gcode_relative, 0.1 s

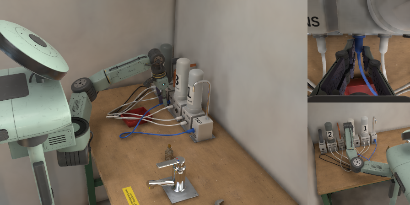R 733 327 64, 18 0 -98, -1 -100 0, 13. Base. Camera 114 -1052 949, 33 80 -51, 93 -38 1

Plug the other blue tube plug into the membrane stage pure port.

G91 G1 X0.0 Y0.0 Z0.0 A0.0 B0.0 C0.0 S30.0
